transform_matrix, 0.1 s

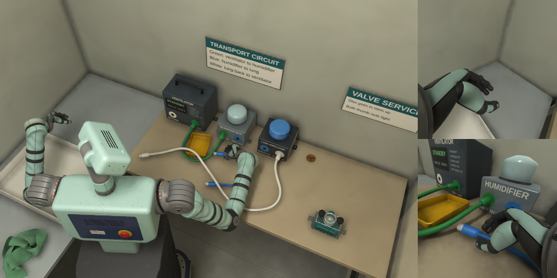R 465 -391 15, 14 58 -81, 99 -14 7, 24, tips 13 21 104, 20 57 105, 6 58 105. L 462 318 250, 44 -61 -66, -70 -70 17, 23, tips 13 -21 104, 20 -57 106, 5 -57 105. Base. Camera -617 -410 1569, 60 6 -80, 6 -100 -3
right matrix: 0.073 0.987 0.142 0.465 0.805 -0.142 0.575 -0.391 0.588 0.072 -0.806 0.015; gripper: 0.024; thumb: 0.013 0.021 0.104; index: 0.020 0.057 0.105; middle: 0.006 0.058 0.105
left matrix: 0.562 -0.697 0.444 0.462 -0.380 -0.695 -0.610 0.318 0.734 0.174 -0.656 0.250; gripper: 0.023; thumb: 0.013 -0.021 0.104; index: 0.020 -0.057 0.106; middle: 0.005 -0.057 0.105
base: 0.000 0.000 0.000

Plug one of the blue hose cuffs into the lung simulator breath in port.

right matrix: 0.074 0.988 0.138 0.465 0.805 -0.141 0.576 -0.391 0.588 0.068 -0.806 0.013; gripper: 0.019; thumb: 0.013 0.024 0.104; index: 0.020 0.054 0.105; middle: 0.005 0.054 0.105
left matrix: 0.562 -0.698 0.444 0.462 -0.380 -0.695 -0.610 0.318 0.734 0.175 -0.656 0.250
